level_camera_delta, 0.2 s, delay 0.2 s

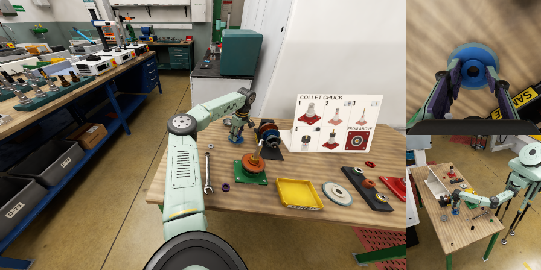R 197 524 589, 0 100 0, 81 0 58, 42. Base. Head -7 41. Camera 556, 0 66 75, 100 0 0

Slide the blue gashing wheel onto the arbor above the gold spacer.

R500499500500500500495 B500500500
